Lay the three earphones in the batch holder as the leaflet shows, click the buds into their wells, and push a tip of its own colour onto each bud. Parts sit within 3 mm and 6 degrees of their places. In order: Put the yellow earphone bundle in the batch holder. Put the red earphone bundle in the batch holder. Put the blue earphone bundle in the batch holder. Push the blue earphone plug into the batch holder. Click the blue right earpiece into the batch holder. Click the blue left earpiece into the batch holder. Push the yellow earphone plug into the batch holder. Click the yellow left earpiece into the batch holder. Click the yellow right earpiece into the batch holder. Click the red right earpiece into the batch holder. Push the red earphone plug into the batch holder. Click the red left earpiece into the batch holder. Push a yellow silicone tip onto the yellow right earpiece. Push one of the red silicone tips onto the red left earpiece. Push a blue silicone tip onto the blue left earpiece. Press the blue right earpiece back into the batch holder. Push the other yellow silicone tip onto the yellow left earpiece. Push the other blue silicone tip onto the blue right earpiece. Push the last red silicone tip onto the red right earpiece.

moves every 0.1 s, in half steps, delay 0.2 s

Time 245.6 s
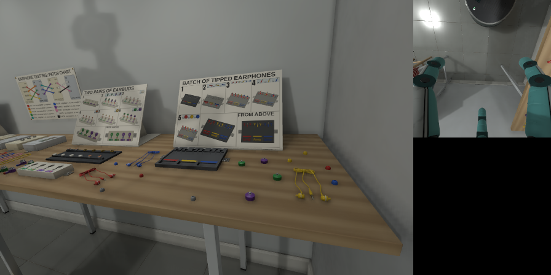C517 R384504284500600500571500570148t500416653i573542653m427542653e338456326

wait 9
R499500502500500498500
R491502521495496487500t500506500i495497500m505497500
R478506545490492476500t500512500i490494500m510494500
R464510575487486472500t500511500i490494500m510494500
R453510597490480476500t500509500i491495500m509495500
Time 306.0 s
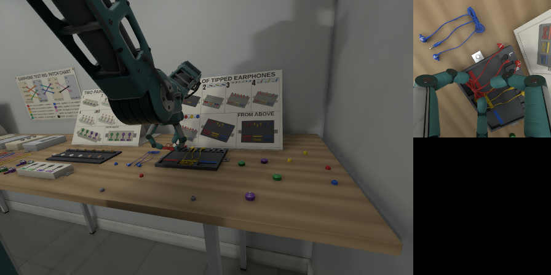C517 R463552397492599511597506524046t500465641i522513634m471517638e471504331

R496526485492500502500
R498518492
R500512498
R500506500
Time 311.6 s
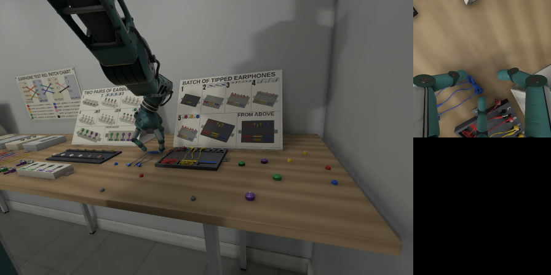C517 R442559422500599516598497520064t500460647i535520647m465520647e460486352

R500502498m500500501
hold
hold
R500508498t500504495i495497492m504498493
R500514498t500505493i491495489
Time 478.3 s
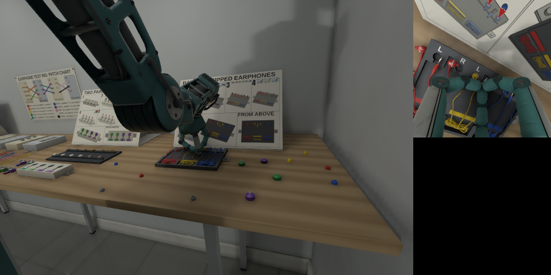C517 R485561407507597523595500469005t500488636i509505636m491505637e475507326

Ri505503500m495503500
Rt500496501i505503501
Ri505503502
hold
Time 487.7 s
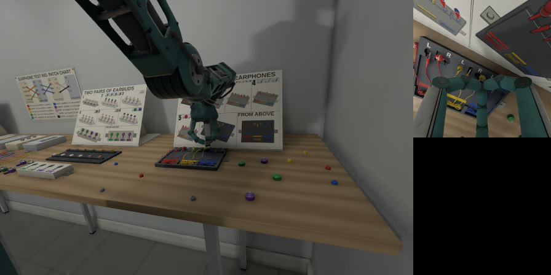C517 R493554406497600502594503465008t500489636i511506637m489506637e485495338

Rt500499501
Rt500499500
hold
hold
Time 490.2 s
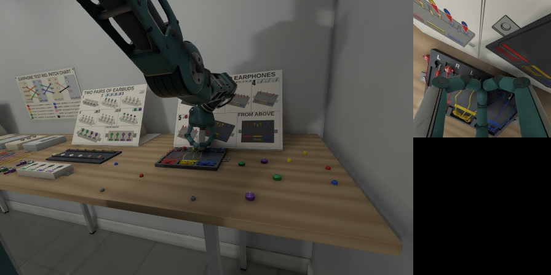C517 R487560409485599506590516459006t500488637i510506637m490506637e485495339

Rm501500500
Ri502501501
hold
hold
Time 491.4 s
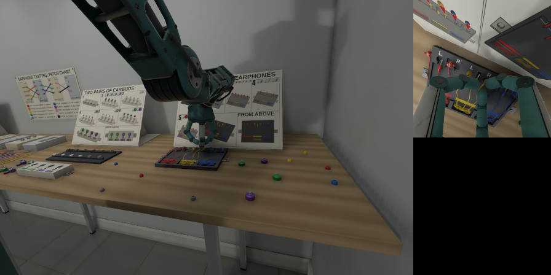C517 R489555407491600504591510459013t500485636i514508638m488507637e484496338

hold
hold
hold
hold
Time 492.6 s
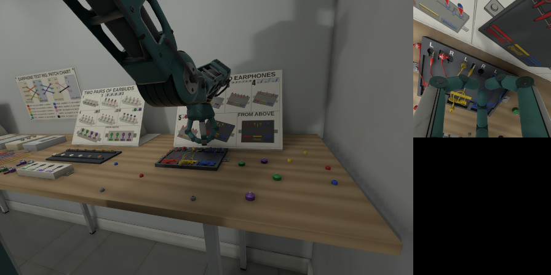C517 R491553404499600500591501459013t500485636i513508637m487507637e482498336

hold
hold
hold
R498504509500524500500t500499500m499500500
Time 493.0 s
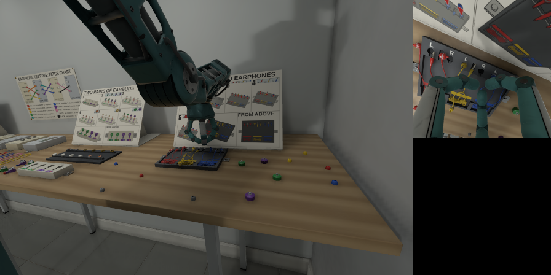C517 R491553404499600500591501459013t500485636i513508637m487507637e482498336

R494508516500548500500
R494514516500558500500
R495518512500552500500
R498522507502532500500
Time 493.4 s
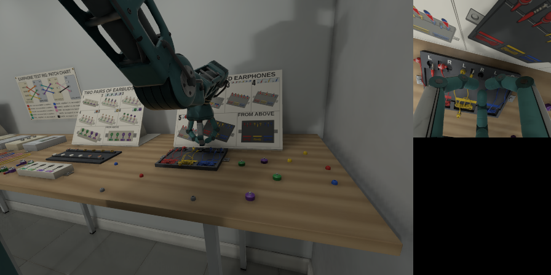C517 R490555406499600500580500440014t500485636i513508637m487508637e481499335

R499526502
R500518500
R500506500500500500500
R500500500
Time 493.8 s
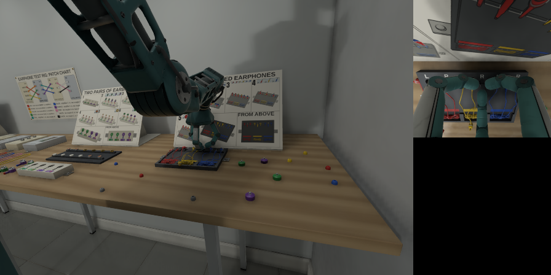C517 R490559408500600500567501425014t500484636i513508637m487508637e479502333

hold
hold
hold
hold
Rt500503500i497498500m503498500
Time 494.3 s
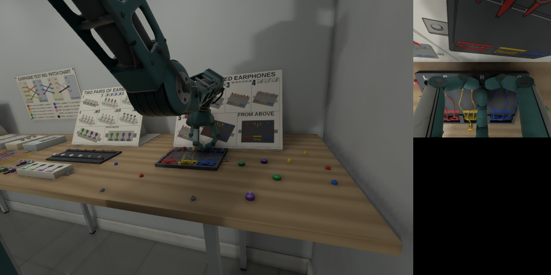C517 R490560408500600500566501425014t500484636i513508637m487508637e479502333

Rt500505500i495497500m505497500
Rt500505500
R500502500t500505500i495497499m505497499
Rt500505500i495497499m505497499
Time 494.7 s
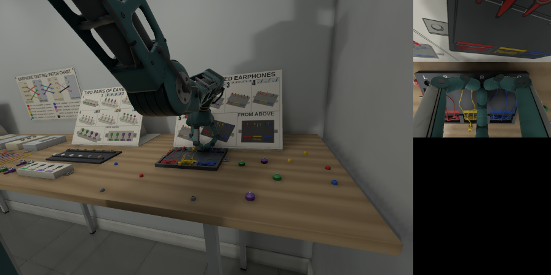C517 R490559408500600500567501425007t500488636i510506637m490506637e479502333

R500500500t500505500m505497500
Rt500501499i498499499m502499499
Rt500503498i495497497m504497497
hold
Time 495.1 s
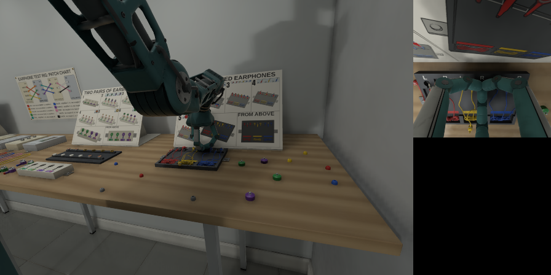C517 R490560408500600500567501425000t500492638i507504638m493504638e479502333

hold
R500502500500476500500t500503498i496498497
R500502500500456500500t500500499i500500498m500500498
R500500502502466500500t500496499i503502499m497502499
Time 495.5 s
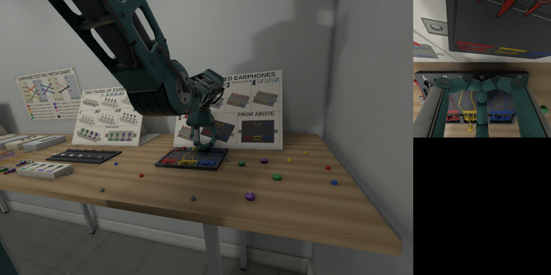C517 R490560408500600500567501426000t500492637i507504637m493504638e479502333

R500500500500488500500t500495499i505503499m496503499
hold
hold
R500488498500500500500
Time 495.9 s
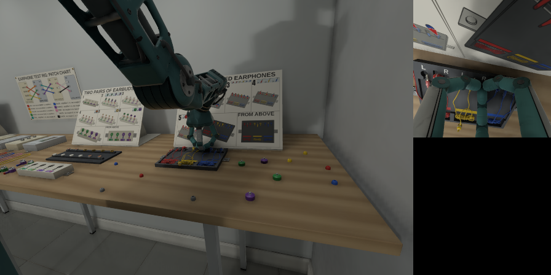C517 R490560408500600500581501441007t500488636i510506636m490506636e481499336

R502480500
R502484500
hold
hold
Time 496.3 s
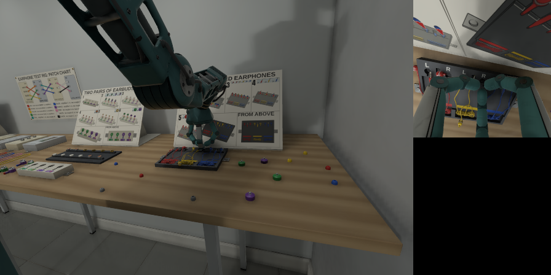C517 R490557408500600501581501441010t500487636i512507636m489506637e481499335

hold
R499486494500512500500t500505500i496498500m504497500
R498474490500524500500
R496478485500530500500t500505500i496498500m504497500
R496490485500526500500t500505500i496498500m505497500
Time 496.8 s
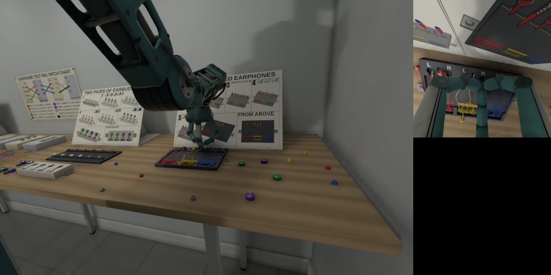C517 R490555407500600500576500434004t500490636i509505636m491505637e480501333

R499498490500516500500i496498500
Rt500501499i499499499m502499498
R500500500t500503498i496498497m505497496
hold
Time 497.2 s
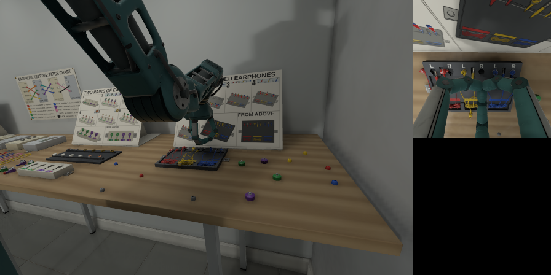C517 R490553405500600501567501425000t500493638i508504638m493504638e478504330

Rt500504498
hold
hold
R499500494t500503498
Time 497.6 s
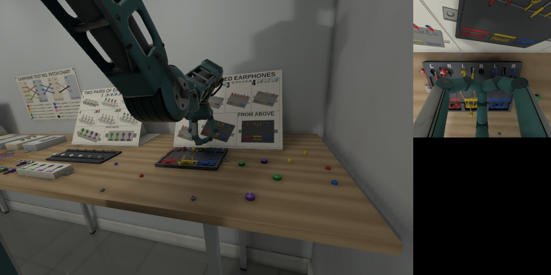C517 R490553405500600501567501425000t500493637i507504637m493504638e478504330

R498502490t500499499i499499499m501499498
Rt500493499i504502499m495503498
R499500496t500489500i508504500m491505499
Rt500491500
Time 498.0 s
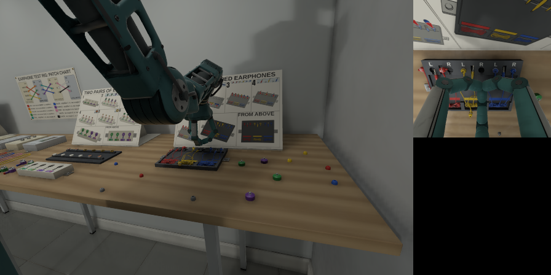C517 R489554403500600501567501426000t500492637i507504637m493504637e478505329

hold
Rt500499500
hold
hold
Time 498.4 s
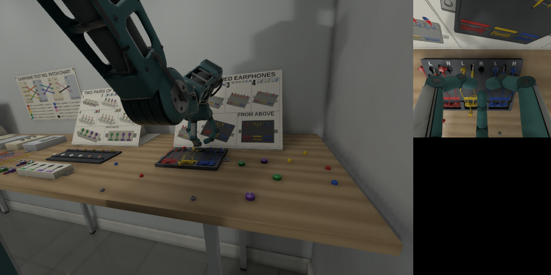C517 R489553403500600501567501426019t500482637i515509637m485509637e478505329

R502490500
R502484500
hold
R500496500
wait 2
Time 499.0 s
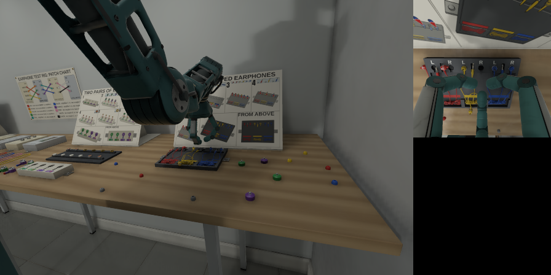C517 R489551403500600501567501426019t500482637i515509637m484509637e478505329

hold
R499492494
R496486491
R496490491
R499496496
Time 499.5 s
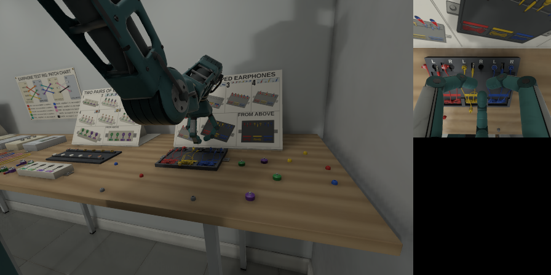C517 R489550403500600501567501426019t500482637i515509637m484509637e478505329

hold
hold
hold
R484514519t500506500i495497500m505497500
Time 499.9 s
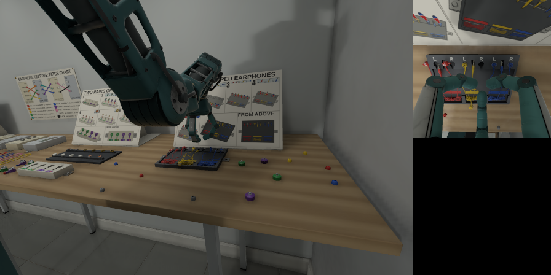C517 R489549402500600501567501426019t500482637i515509637m484509637e477505328

R470524535
R474520527t500505500
R490506511t500505500i495497500m505497500
Rt500504500i495497500m505497500
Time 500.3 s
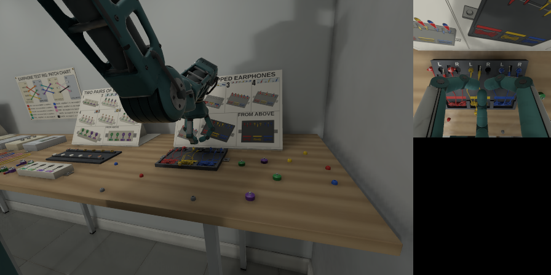C517 R485552406500600500567500426010t500487637i511506637m488507637e476504330

Rt500505500i495497500m505497500
Rt500505499i496498499m505497499
R499502502t500503498i496498497m504498497
R487514516i495497496m505497496
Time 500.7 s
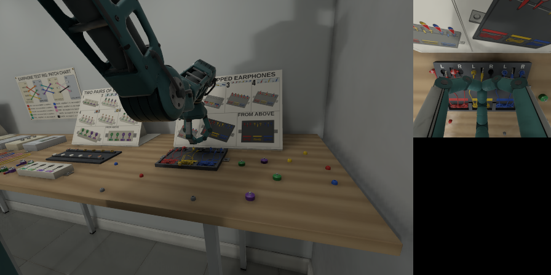C517 R485553407500600501567501426000t500492637i507504638m492504638e476504331

R476528529t500503498
R479532524
R490528511
R498518500
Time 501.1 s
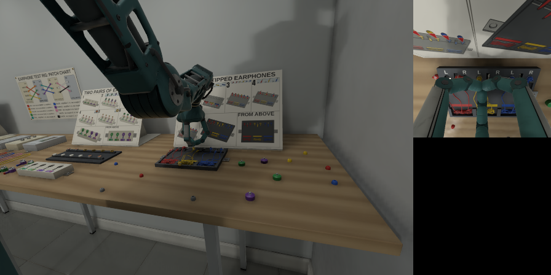C517 R482556410500600500567500426000t500492637i507504638m493504638e475502333

hold
Rt500503498i493496496m507496496
hold
hold
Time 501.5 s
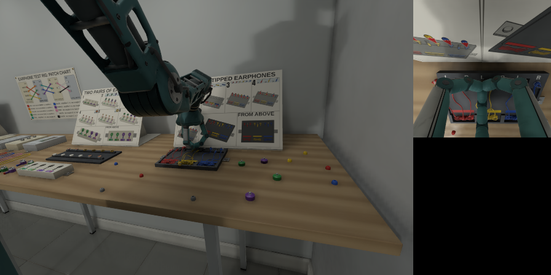C517 R481559411500600501567501426000t500494636i507504637m493504637e475502334

R501510498i493496495
R501516498
R501520498
R501522498
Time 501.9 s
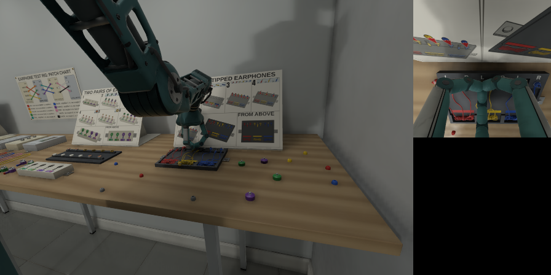C517 R481559411500600501567501426000t500494636i507504637m493504637e475502334

hold
hold
R500512498
R500506498
R501500498
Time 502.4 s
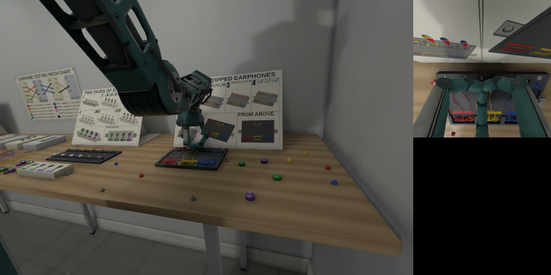C517 R481559411500600502567501426000t500494636i507504637m492504637e475502334

R501494498
R500492498
R500494498t500504497m507496495
Rt500505496i492496494m507496494
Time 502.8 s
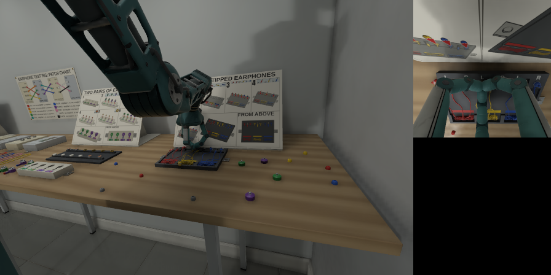C517 R481559411500600500567500426000t500493637i506504638m493504638e475502334

Ri492495493m508495493
hold
Rt500506495i490494492m509495492
Rt500505496i492495494m507496494
R500498498t500502499i497498498m503498498
R500500498t500499500i501500500m499500500
Rt500498500i501501500m499501500
R500498500t500497500i502501500m498501500
R500496500t500497500i503502500m497502500
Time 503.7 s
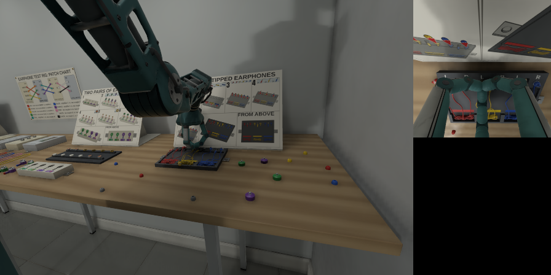C517 R481559411500600501567501426000t500493637i507504638m493504638e475502334

R500494500t500493500i507504499m493504499
R500492500m494503499
R500490500m496502499
hold
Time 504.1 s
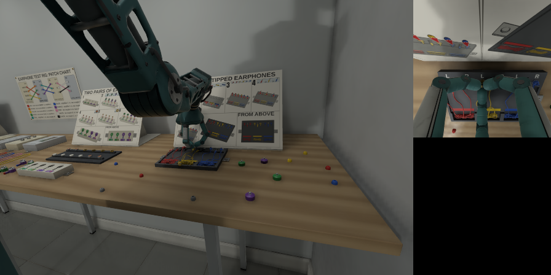C517 R481558411500600501567501426010t500487637i511506637m488507638e475502334

hold
hold
R498478490507482496500t500498500i501501500m498501500
R495460481515462494500
R495464472520440489500
